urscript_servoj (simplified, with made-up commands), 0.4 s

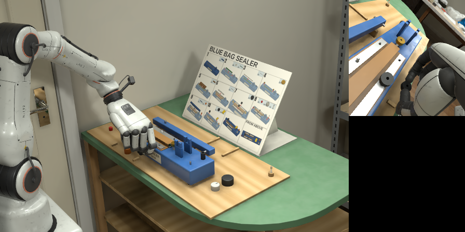R joints -26 9 119 -63 84 104, 498 65 51, 1 -2 -100, 14 -99 2, 8, tips 25 45 154, 25 85 157, 9 63 90, -14 59 81, -31 59 73. Torso joints 457. Base. Camera -321 -1293 960, 52 73 -44, 80 -60 -5
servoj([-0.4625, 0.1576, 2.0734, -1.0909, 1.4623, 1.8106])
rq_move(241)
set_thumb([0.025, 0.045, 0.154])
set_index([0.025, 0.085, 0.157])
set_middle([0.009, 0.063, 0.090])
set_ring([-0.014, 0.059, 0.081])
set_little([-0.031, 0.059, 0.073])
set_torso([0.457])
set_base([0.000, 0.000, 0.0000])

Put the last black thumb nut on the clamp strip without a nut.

servoj([-0.4508, 0.1533, 1.9391, -1.1240, 1.5739, 1.6503])
rq_move(255)
set_thumb([0.025, 0.050, 0.152])
set_index([0.026, 0.080, 0.154])
set_ring([-0.015, 0.061, 0.079])
set_little([-0.030, 0.058, 0.073])
set_base([0.000, 0.000, 0.0001])
